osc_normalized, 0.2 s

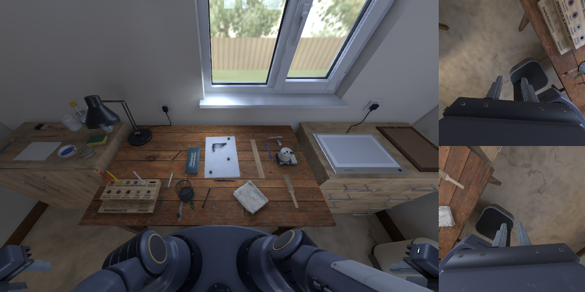R 36 -473 281, 0 0 -100, -76 -65 0, 22. L 32 471 284, 0 0 -100, 76 -65 0, 40. Base. Head 0 50. Camera 48 -2 779, 64 0 -77, 0 -100 0

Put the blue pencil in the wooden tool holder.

[-0.007, 0.006, 0.003, 0.000, 0.000, 0.000, 0.60, -0.007, 0.006, -0.003, 0.000, 0.000, 0.000, 0.27, 0.210, -0.280, 0.001, 0.000, 0.000]
